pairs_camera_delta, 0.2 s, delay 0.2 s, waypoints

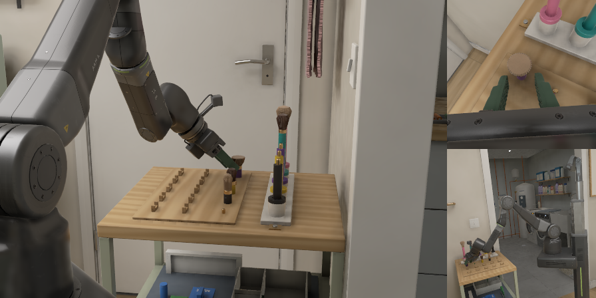R 15 38 1332, 63 64 44, 39 23 -89, 38. Base. Camera 416, 0 -97 -25

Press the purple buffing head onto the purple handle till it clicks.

position x=+15 y=+14 z=+10 rotation rx=+0.1 ry=-0.1 rz=-0.1 | base forward=+0 left=+0 turn_left=+0.0
